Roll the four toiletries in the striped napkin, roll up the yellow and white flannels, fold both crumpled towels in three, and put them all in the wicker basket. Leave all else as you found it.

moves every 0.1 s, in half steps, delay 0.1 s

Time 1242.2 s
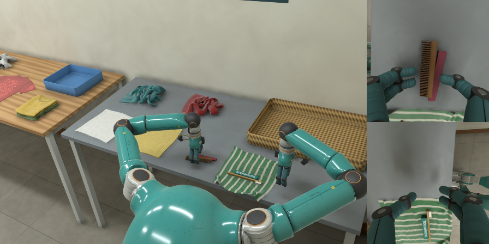C534 R578767529500600500449500414045t500468646i512530647m488530647e613715462 L491782589503599510532489594040t500529630i512472631m488472631e415725577

L500512500496502500500
L500510500
L500510500
L500510500
hold
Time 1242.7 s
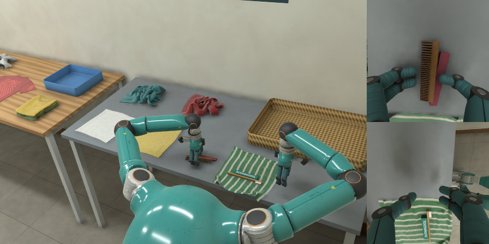C534 R578767529500600500449500414045t500468646i512530647m488530647e613715462 L491785589503600508533491594040t500529630i512472630m488472631e415726577

hold
hold
L500502500
hold
L500502500
L500504500
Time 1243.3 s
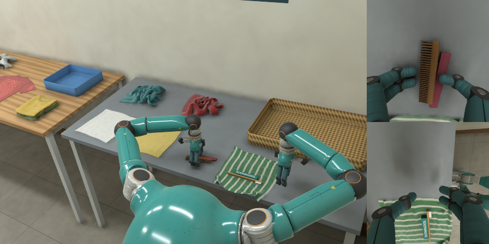C534 R578767529500600500449500414045t500468646i512530647m488530647e613715462 L491786589503600508533491594040t500529629i512472630m488472631e415726577

hold
Lt500501500
hold
Lt500501501
hold
Lt500496501i500505500m500505500
hold
Lt500500501i500501500m500501500
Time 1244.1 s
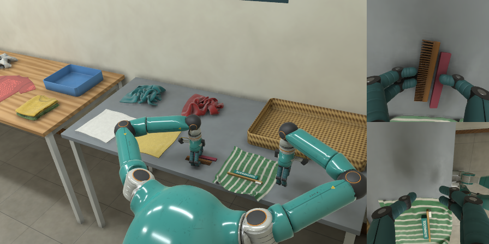C534 R578767529500600500449500414045t500468646i512530647m488530647e613715462 L491786589503600508533491594033t500526629i512476630m488476631e415726577

Lt500498499i500501499m500501499
L500502500t500497499i500501499m500501499
Lm500502499
Li500502500
Li500502500m500502500
hold
Lt500499500m500502500
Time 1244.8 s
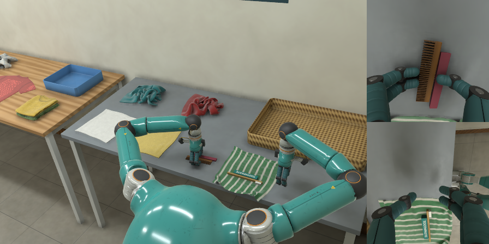C534 R578767529500600500449500414045t500468646i512530647m488530647e613715462 L491786589503600508533491594029t500523628i512478630m488478630e415726577

Lt500498500i500501500
Li500501500m500502500
Li500502500
Lt500498500m500502500
Li500502500
Lm500502500
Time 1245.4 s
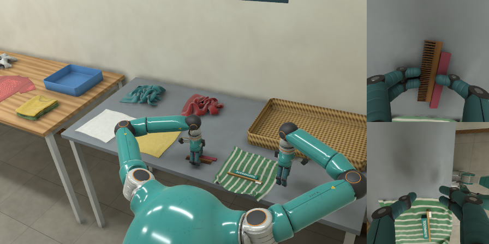C534 R578767529500600500449500414045t500468646i512530647m488530647e613715462 L491786589503600508533491594024t500521628i512480630m488480630e415726577

L500502500t500499500
Lt500498501i500501500m500502500
Lt500499501
L498504501i500501500
L498504501t500499500i500502500m500503499
L500502500
Lt500498500
hold
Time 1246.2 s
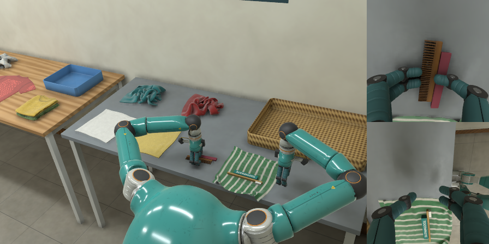C534 R578767529500600500449500414045t500468646i512530647m488530647e613715462 L491786589503600508533491594020t500519628i512483629m488481630e415726577

Li500501500
Lm500503500
Li500501500
Lt500499501i500501500
Li500502500
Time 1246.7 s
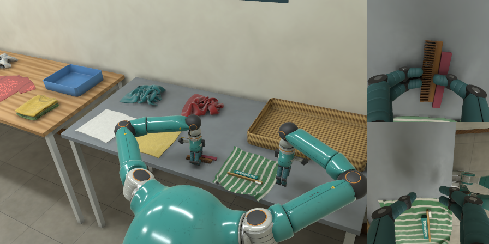C534 R578767529500600500449500414045t500468646i512530647m488530647e613715462 L491786589503600508533491594017t500517628i512484629m488483630e415726577

Lt500499500m500502499
Lt500499500
Lt500499500i500501500
Lt500499500i500501500m500502500
Lt500499500i500501500
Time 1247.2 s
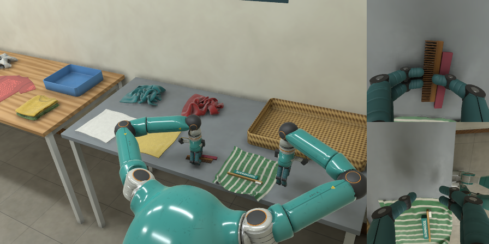C534 R578767529500600500449500414045t500468646i512530647m488530647e613715462 L491787589503600508533491594013t500516628i512485629m488485629e415726577

Lt500499500i500501500
Lt500498500i500501500m500501500
L500502500t500500501i500500501m500500501
hold
Lt500499500i500501500m500502500
L498504501
Lt500498500i500502499
L500502500
hold
Lm500502499
hold
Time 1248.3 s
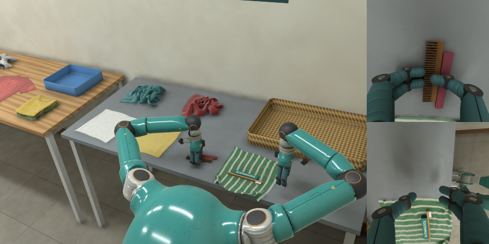C534 R578767529500600500449500414045t500468646i512530647m488530647e613715462 L491787589503600508533491594008t500512628i512487629m488487630e415726577

Lt500499500i500501500
Lm500502500
Li500501500
hold
Li500501500
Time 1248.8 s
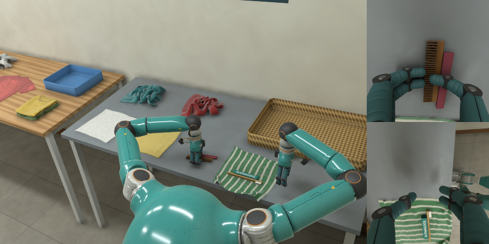C534 R578767529500600500449500414045t500468646i512530647m488530647e613715462 L491787589503600508533491594006t500511627i512488629m488488630e415726577

L500496500t500499501i500501500m500502500
L500490500
L500486500i500502500
L500486500t500499500m500501500
L500486500t500498501i500502501m500502501
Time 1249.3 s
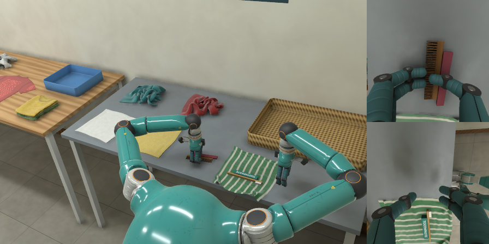C534 R578767529500600500449500414045t500468646i512530647m488530647e613715462 L491784589503600508533491594003t500510628i512490629m488490630e415726577

L500490500t500497501i500503501m500504501
Lt500497501i500504501m500504501
Lt500496501i500504501m500504500
Lt500503500i500498500m500497500
Lt500504500
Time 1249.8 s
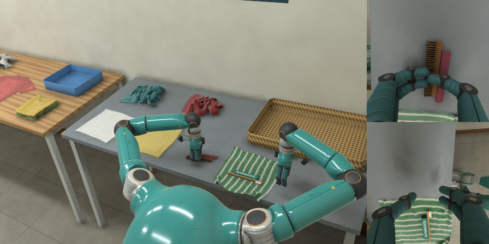C534 R578767529500600500449500414045t500468646i512530647m488530647e613715462 L491783589503600508533491594000t500507630i512494631m488494631e415725577

L500502500498500501500t500506500i500494500m500494500
L501502497496500502500t500506500i500494500m500494500
L501504497495500503500t500505500i500495500m500495500
Lt500507500i500493500m500493500
L500502500496500500500t500504500i500495500m500495500
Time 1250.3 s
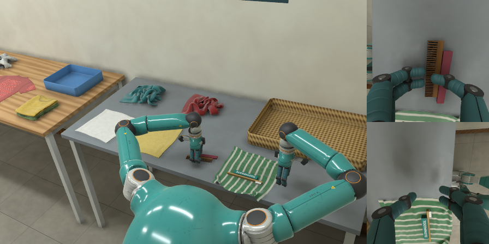C534 R578767529500600500449500414045t500468646i512530647m488530647e613715462 L491784588501600505533494594013t500516629i512486630m488486631e416726577

L501502497496500500500t500508501i500492500m500492500
L501502497496500502500t500504500i500496500m500496500
L501502497495500503500t500509501i500492500m500492500
L502504499t500503500i500497500m500497500
L500504500496500502500t500507500i500493500m500493500
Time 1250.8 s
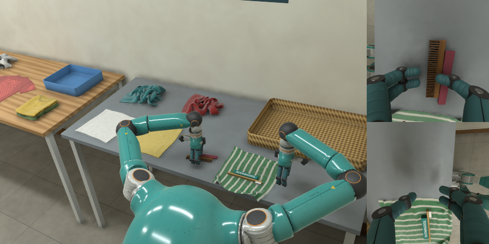C534 R578767529500600500449500414045t500468646i512530647m488530647e613715462 L492784588500600501533499594031t500525630i512477631m488477631e417726577

L499506498
L499506498
L500508500
L500506500
L500506500
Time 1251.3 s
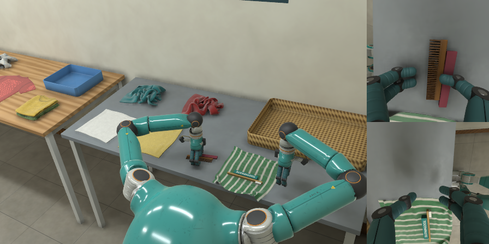C534 R578767529500600500449500414045t500468646i512530647m488530647e613715462 L492786588500600500533500594040t500529629i512472631m488472631e417727577

hold
hold
hold
L500502500
hold
hold
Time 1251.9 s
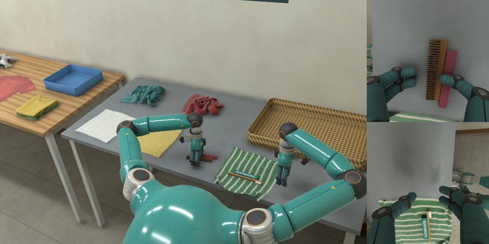C534 R578767529500600500449500414045t500468646i512530647m488530647e613715462 L492786588500600501533499594040t500529629i512472631m488472631e417727577

hold
Lt500501502
hold
hold
hold
L499504498
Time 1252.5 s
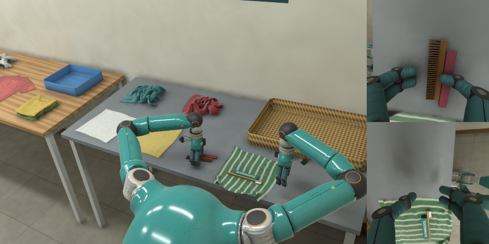C534 R578767529500600500449500414045t500468646i512530647m488530647e613715462 L492786588500600501533499594040t500529630i512472631m488472631e417727577

L496504493
L496502488497502499500
L495502487
L494502485
L494502485
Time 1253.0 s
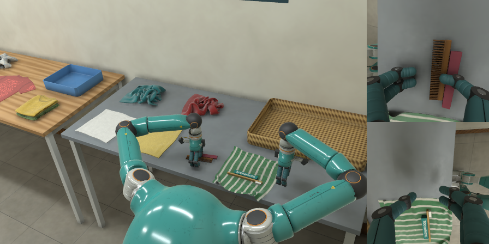C534 R578767529500600500449500414045t500468646i512530647m488530647e613715462 L490786585500600500534500594041t500530630i512472631m488472631e416727577

L497502486
L497502486t500500499
L494502485
L494502485
L496500488
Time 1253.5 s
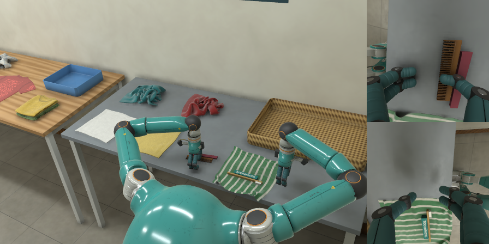C534 R578767529500600500449500414045t500468646i512530647m488530647e613715462 L489786581500600500534500594041t500530629i512472631m488472631e414726577

L497500495
L499500498t500499500
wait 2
L500494500
L501488502
L507486512
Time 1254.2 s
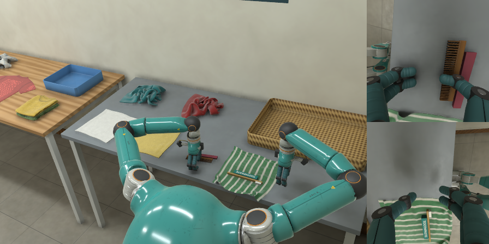C534 R578767529500600500449500414045t500468646i512530647m488530647e613715462 L489785580500600500534500594040t500529629i512472631m488472631e414726576

L513488525
L521492539
L526498552
L530502556
L529502553
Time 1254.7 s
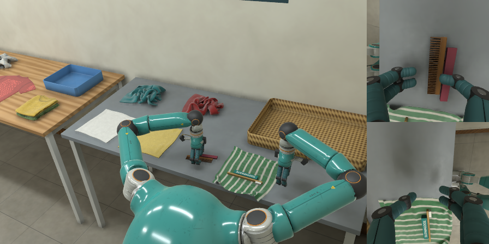C534 R578767529500600500449500414045t500468646i512530647m488530647e613715462 L494783590500600499534501594040t500529629i512472631m488472631e421727578

L520502537
L509504520
L505508509
L503512505
L502510504
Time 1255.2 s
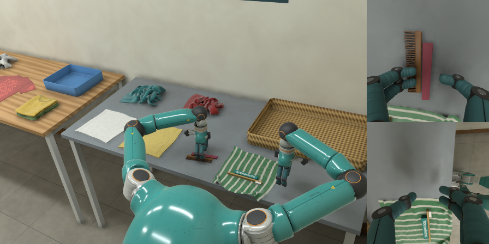C534 R578767529500600500449500414045t500468646i512530647m488530647e613715462 L498784597500600499534501594040t500529629i512472631m488472631e425729579

L500508500
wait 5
L500502500
hold
hold
L500500504
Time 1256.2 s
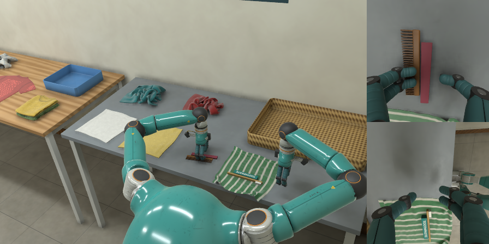C534 R578767529500600500449500414045t500468646i512530647m488530647e613715462 L498786597500600500534500594040t500529629i512472630m488472631e425729579

L504502512
L506502515
L506500515
L504500516
L505500518
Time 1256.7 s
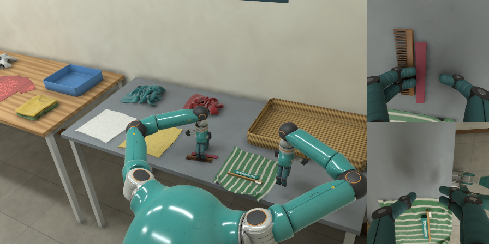C534 R578767529500600500449500414045t500468646i512530647m488530647e613715462 L499786600500600499534501594040t500529629i512472630m488472631e427730579

L507500517
L506500515503498501500
L506502515
L506502515
L504502512
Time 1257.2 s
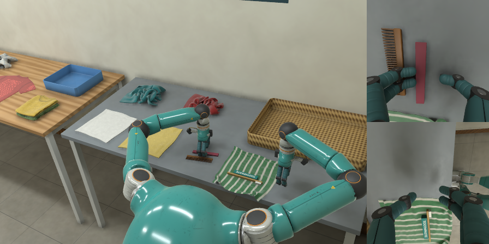C534 R578767529500600500449500414045t500468646i512530647m488530647e613715462 L501786605500600500533500594040t500529629i512472630m488472631e430730580

hold
L501500502
hold
hold
L502500504
L502500508
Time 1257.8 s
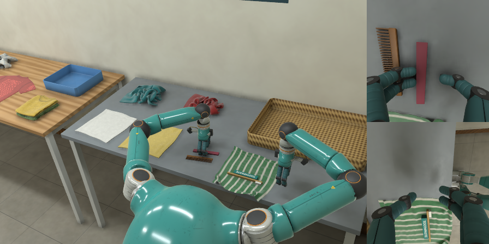C534 R578767529500600500449500414045t500468646i512530647m488530647e613715462 L501786606500600501533500594040t500529629i512472630m488472631e431730580

L505500513
L506498515498502501500
L504490512
L499484503
L492484486
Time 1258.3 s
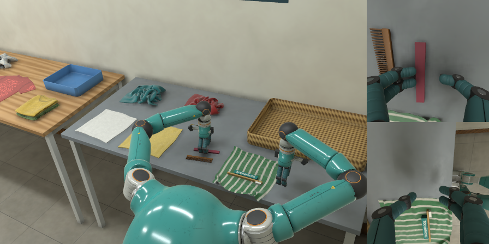C534 R578767529500600500449500414045t500468646i512530647m488530647e613715462 L502784608499600500534501594040t500529629i512472631m488472631e433730580

L484488470
L475492459
L472496449
L470500445
L471502447499500498500
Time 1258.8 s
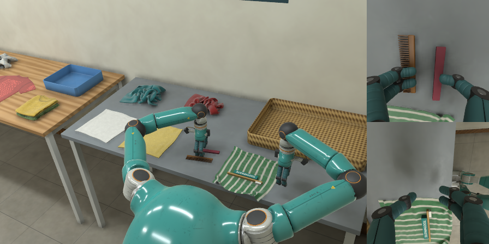C534 R578767529500600500449500414045t500468646i512530647m488530647e613715462 L496783597499600500534500594040t500529629i512472631m488472631e423728579

L478504460
L486508474
L493510488
L498510496
hold
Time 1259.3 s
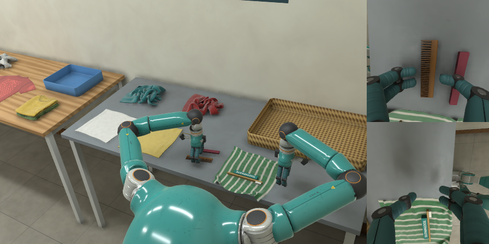C534 R578767529500600500449500414045t500468646i512530647m488530647e613715462 L492784591500600500534500594040t500529629i512472631m488472631e418728578

hold
hold
L500504500
L500508500
L500510500501498502500
L500510500
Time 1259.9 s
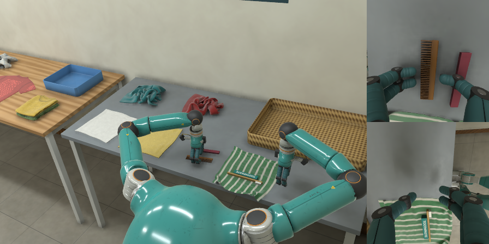C534 R578767529500600500449500414045t500468646i512530647m488530647e613715462 L492786591500600500534500594040t500529629i512472631m488472631e418729578

hold
hold
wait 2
L500502500
hold
L500504500
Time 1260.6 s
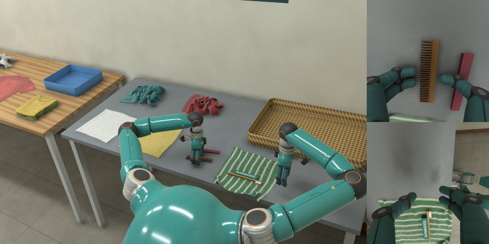C534 R578767529500600500449500414045t500468646i512530647m488530647e613715462 L492787591500600500533500594040t500529629i512472631m488472631e418729578

hold
L500502500
L500502500
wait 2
Lt500495500i500505500m500505500
hold
Li500505500
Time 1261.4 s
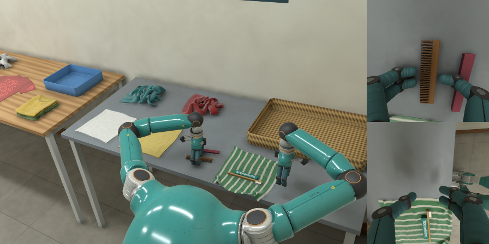C534 R578767529500600500449500414045t500468646i512530647m488530647e613715462 L492787591500600500533500594034t500526630i512475630m488475630e418729578

Lt500497500i500505500m500505500
L500502500i500505500m500505500
Lt500498500i500505500
Lt500502500i500502500m500501500
Lt500500499
Lt500498498i500501499m500501499
hold
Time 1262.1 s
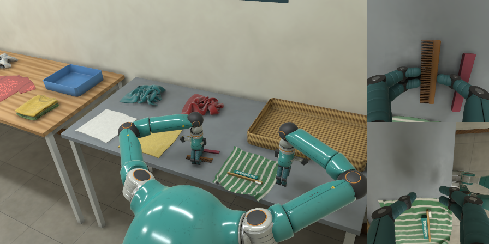C534 R578767529500600500449500414045t500468646i512530647m488530647e613715462 L492788591500600500533500594026t500523629i512480630m488480630e418729578

Lt500496499i500502499m500503499
L501502502m500503500
hold
L500502500i500503500
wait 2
L500496500
L500488500
L500482500
L500480500
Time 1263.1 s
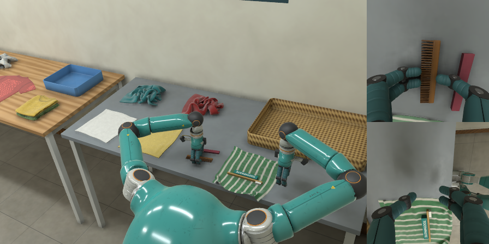C534 R578767529500600500449500414045t500468646i512530647m488530647e613715462 L492786591500600500533500594025t500523629i512481630m488481630e418729578

L500482500
L500482500
L500480500
L500482500499500498500
L500490500
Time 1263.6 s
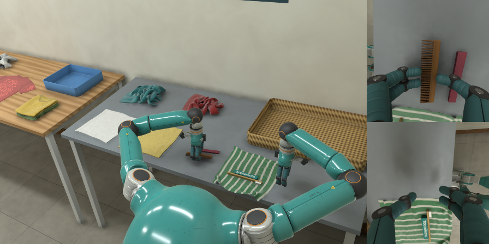C534 R578767529500600500449500414045t500468646i512530647m488530647e613715462 L492781591500600500533500594025t500523629i512481630m488481630e418727578

hold
hold
L510496493500502500500
L520492482500504500500
L530488472500506500500t500496499i500503499m500503499
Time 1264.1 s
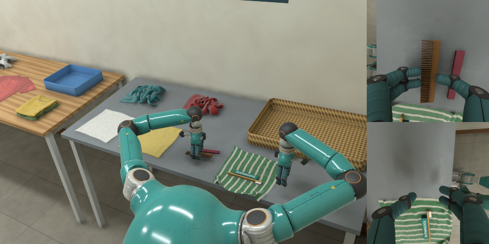C534 R578767529500600500449500414045t500468646i512530647m488530647e613715462 L493779590500600500534500594025t500523629i512481630m488481630e420727578

L539484467501506502500
L544482465501506502500
L545486462500506500500
L549488460499506498500
L552492458502506499500
